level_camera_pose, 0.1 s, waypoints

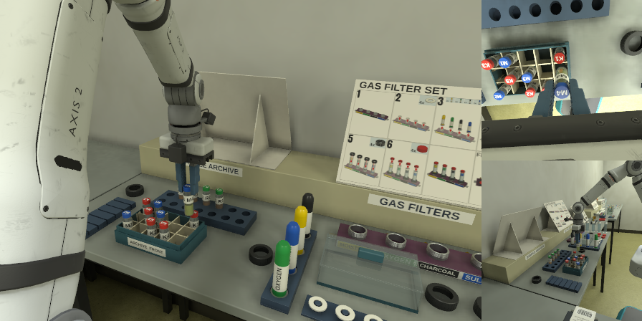R -111 328 647, 0 100 1, 91 0 -41, 21. Camera 486, 1 37 93, 100 -3 0
R472582412500600501591500459021

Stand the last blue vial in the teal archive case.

R470582409499600500591501459000
